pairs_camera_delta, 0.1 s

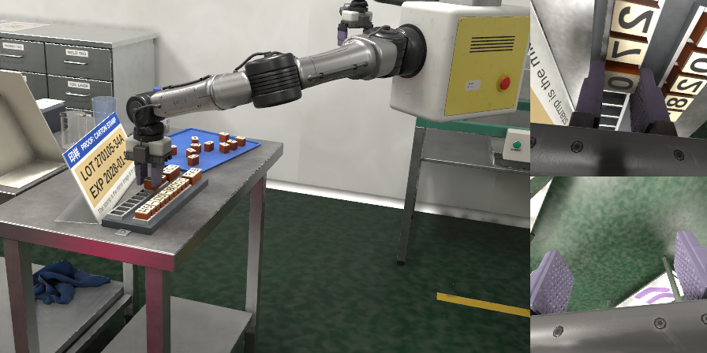R 305 -458 2068, -5 94 35, 86 -14 50, 94. L -274 6 1437, -5 94 35, 96 14 -25, 26. Base. Camera 572, 5 -94 -35

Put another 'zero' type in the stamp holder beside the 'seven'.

R: position x=+0 y=+0 z=+0 | L: position x=+0 y=+7 z=+2 grip=-4 | base forward=+0 left=+0 turn_left=+0.0
